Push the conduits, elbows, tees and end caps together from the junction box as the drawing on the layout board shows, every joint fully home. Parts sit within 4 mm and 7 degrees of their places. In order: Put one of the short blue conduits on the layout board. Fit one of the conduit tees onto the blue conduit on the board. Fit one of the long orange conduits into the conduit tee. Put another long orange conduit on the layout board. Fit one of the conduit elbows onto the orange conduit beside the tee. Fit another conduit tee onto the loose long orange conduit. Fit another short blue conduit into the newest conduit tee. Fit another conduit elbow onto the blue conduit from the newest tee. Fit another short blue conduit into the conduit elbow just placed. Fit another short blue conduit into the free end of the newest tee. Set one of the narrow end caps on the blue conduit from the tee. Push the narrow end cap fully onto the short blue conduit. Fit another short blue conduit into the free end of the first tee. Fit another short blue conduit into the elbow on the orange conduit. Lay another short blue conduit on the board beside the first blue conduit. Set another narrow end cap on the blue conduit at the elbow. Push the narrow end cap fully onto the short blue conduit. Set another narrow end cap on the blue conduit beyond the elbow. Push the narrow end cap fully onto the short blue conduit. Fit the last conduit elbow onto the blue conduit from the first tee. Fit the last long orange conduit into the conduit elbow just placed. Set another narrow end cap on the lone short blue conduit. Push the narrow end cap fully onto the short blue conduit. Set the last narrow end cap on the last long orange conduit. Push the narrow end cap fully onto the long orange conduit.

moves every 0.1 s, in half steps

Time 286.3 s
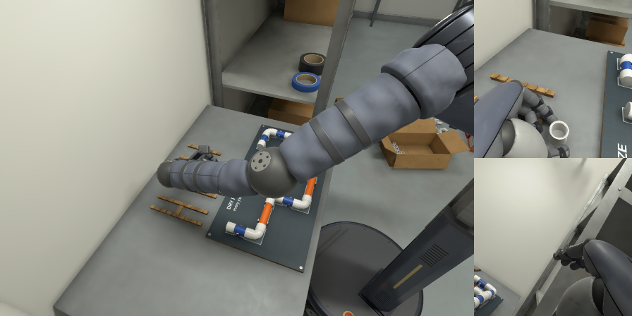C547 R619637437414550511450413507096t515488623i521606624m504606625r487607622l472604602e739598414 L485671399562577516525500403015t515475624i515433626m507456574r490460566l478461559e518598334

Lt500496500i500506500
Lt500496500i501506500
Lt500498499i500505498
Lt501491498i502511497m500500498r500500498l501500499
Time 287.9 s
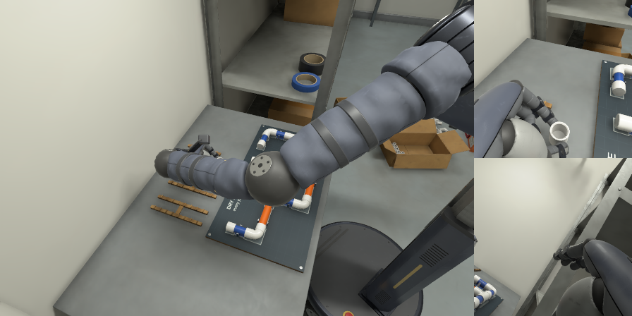C547 R619637437414550511450413507096t515488623i521606624m504606625r487607622l472604602e739598414 L486660399560579514522500403010t515472624i515437626m507456564r490459557l478459551e516593326

L546416501496536524500m500499499r500499499l500499499e484432443
L566434500498550534500
L574462501500554538500
L576484499506556538500r499498499
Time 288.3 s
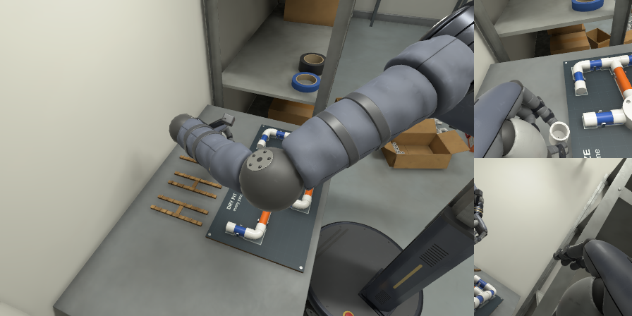C547 R619637437414550511450413507096t515488623i521606624m504606625r487607622l472604602e739598414 L499649399539592494487500401011t515472624i515437626m507455563r490458556l478458551e514581316

L574494497510556537500
L574498495512556537500
L574498495516556535500
L574498495520556533500
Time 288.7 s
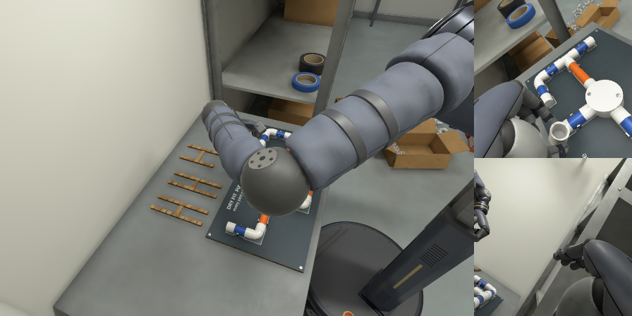C547 R619637437414550511450413507096t515488623i521606624m504606625r487607622l472604602e739598414 L513649397510599494447500415011t515472624i515437626m507455563r489457555l478458550e514576311

L573500493524554532500
L571500490526554528500
L571500490529556524500
L571502490533556522500
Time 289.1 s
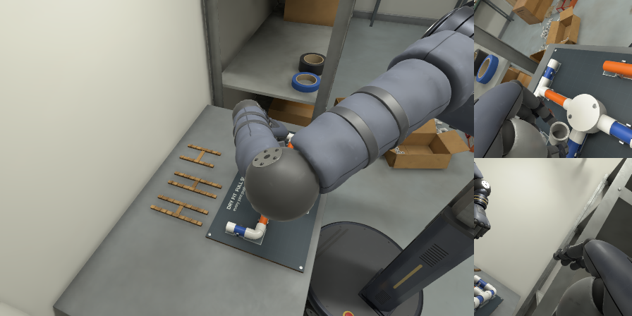C547 R619637437414550511450413507096t515488623i521606624m504606625r487607622l472604602e739598414 L528649396490598515417500444011t515472624i515437626m507455563r489457555l478458550e515571307

L569502488535556518500
L567502488537554514500
L565502488537554512500
L565504488540556509500
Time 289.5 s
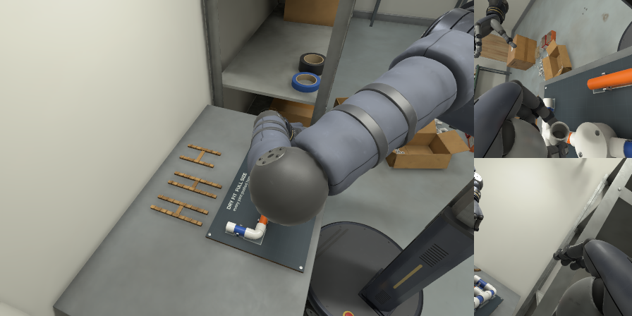C547 R619637437414550511450413507096t515488623i521606624m504606625r487607622l472604602e739598414 L543649395491589545402500481011t515472624i515437626m507455563r489457555l478458550e517568303

L565504490540556505500
L563512492540556501500
L561528492540556497500e514550505
L553552493534550494500
